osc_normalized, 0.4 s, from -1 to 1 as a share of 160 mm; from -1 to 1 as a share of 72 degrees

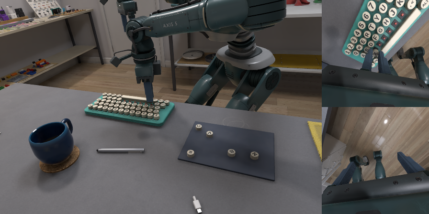R 382 -166 186, 0 0 -100, 0 -100 0, 110. L 457 208 55, 0 0 -100, -44 -90 0, 15. Base. Camera 647 794 385, -30 -80 -52, -91 41 -10

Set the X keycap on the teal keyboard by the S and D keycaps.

[0.000, 0.000, 0.000, 0.000, 0.000, 0.000, -1.00, 0.001, -0.002, -0.060, 0.000, 0.000, 0.009, 1.00, 0.000, 0.000, 0.000]
